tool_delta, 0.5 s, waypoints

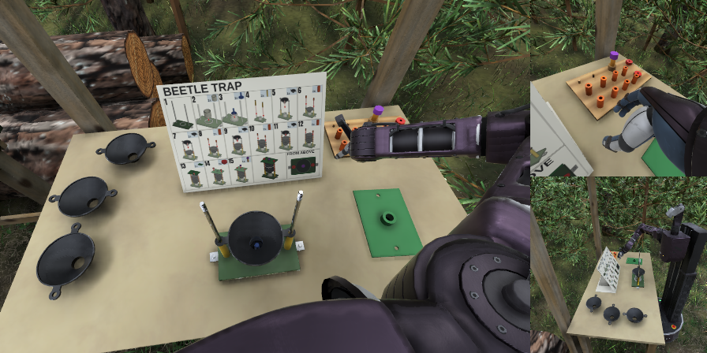R 230 547 435, -32 90 30, 86 15 48, 42, tips 12 12 104, 20 66 105, 6 67 105, -8 34 55, -18 33 50. Base. Camera 634, 0 84 55, 100 0 0

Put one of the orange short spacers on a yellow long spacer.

R508597506464522532501t500500500i500501500m500500500r500500500l500500499 B500500500
